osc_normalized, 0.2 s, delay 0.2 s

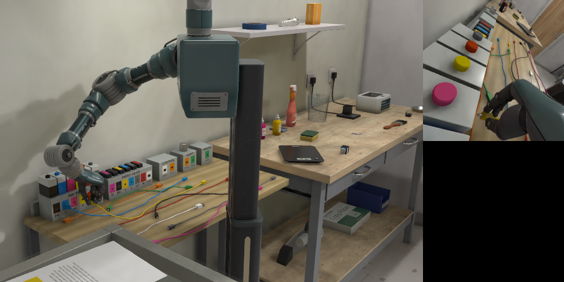R 402 -165 54, 1 -8 -100, -85 -53 4, 4, tips 13 36 124, 26 53 126, 7 56 126, -10 43 56, -22 42 51. Base. Camera 174 1429 746, -11 -95 -29, -99 11 2

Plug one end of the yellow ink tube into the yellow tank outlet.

[0.025, -0.031, -0.004, -0.002, 0.003, -0.029, 1.00, 0.000, 0.000, 0.000, 0.000, 0.000, 0.000, 0.000, 0.000, 0.000, 0.000, 0.000, 0.000, 0.000, 0.000, 0.000, 0.000, 0.000, 0.000]
